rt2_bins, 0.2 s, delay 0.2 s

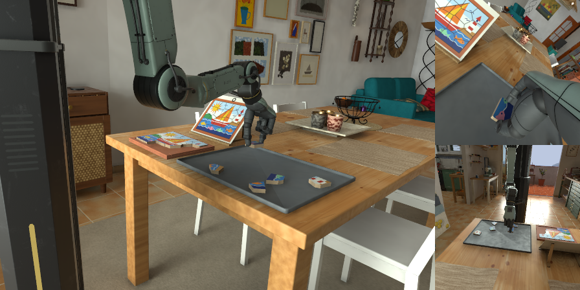R 513 274 85, -5 -2 -100, 92 38 -5, 31, tips 21 21 149, 19 89 150, 8 54 76, -13 52 67. Base. Camera -23 -691 371, 36 89 -27, 93 -36 5

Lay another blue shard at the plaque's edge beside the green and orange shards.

0 103 149 127 128 130 94 219 128 128 128 128 128 128 128 128 128 128 128 128 128 128 128
